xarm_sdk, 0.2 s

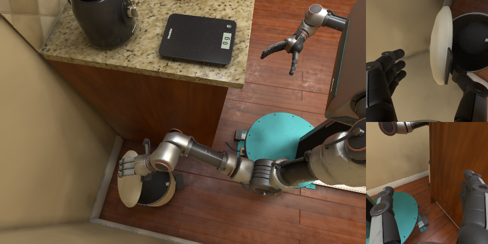R 223 -238 611, 35 92 -17, 94 -34 3, 126, tips 0 -75 145, 23 74 147, 0 74 147, -23 74 147. L 628 440 591, 58 28 -77, -69 -33 -64, 83, tips 0 51 145, 23 -49 147, 0 -49 147, -23 -49 147. Base. Camera 353 489 1477, 18 -32 -93, -93 -37 -5
right.set_servo_cartesian([222.8, -238.2, 611.3, 168.8, -79.7, 80.8])
right.set_gripper_position(850)
right.move_thumb(0.0, -75.3, 145.1)
right.move_index(23.0, 73.6, 146.7)
right.move_middle(0.0, 73.6, 146.7)
right.move_ring(-23.0, 73.6, 146.7)
left.set_servo_cartesian([628.3, 440.2, 591.1, -140.0, 0.2, -64.5])
left.set_gripper_position(559)
left.move_thumb(0.0, 51.4, 144.8)
left.move_index(23.0, -49.2, 146.5)
left.move_middle(0.0, -49.2, 146.5)
left.move_ring(-23.0, -49.2, 146.5)
base.move(0.0, 0.0, 0.0)

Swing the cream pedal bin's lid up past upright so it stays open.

right.set_servo_cartesian([222.8, -238.2, 611.2, 168.8, -79.7, 80.8])
left.set_servo_cartesian([664.3, 461.0, 617.1, -141.2, -0.1, -64.5])
left.set_gripper_position(540)
left.move_thumb(0.0, 48.4, 144.8)
left.move_index(23.0, -49.9, 146.7)
left.move_middle(0.0, -49.9, 146.7)
left.move_ring(-23.0, -49.9, 146.7)
